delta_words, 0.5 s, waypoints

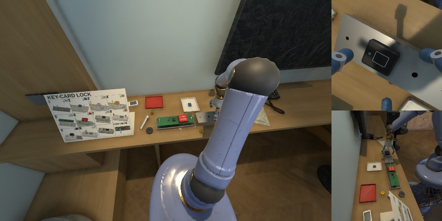R 342 607 481, 25 97 3, -97 25 -1, 104, tips 0 -61 146, 52 30 146, -52 30 146. Camera 702, 0 78 63, 100 0 0

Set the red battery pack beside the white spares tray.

R left 121 up 10 near 15 tipaway 4 cw 28 tipleft 8 close 30t500513500i487493500m513492500
